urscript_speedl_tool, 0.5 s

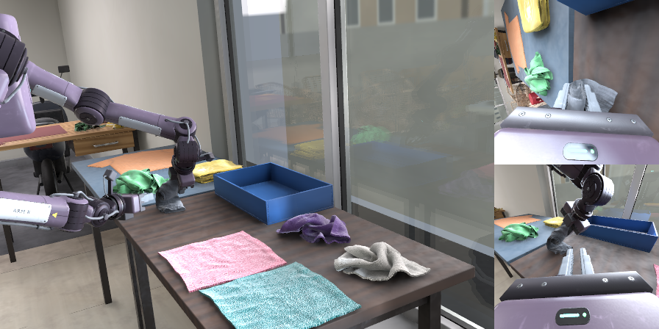R -331 427 1383, 47 14 87, 88 -7 -46, 13. L -268 471 1619, -27 71 65, 28 70 -65, 27. Base. Camera 544, -2 25 97, 100 8 0

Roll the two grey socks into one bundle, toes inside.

speedl(in_tool([0.000, 0.000, 0.000, 0.00, 0.00, 0.00]), a=5) # right
rq_move(225) # right
speedl(in_tool([-0.007, -0.027, -0.034, -0.50, 0.00, 0.01]), a=5) # left
rq_move(156) # left
set_base([0.000, 0.000, 0.000])
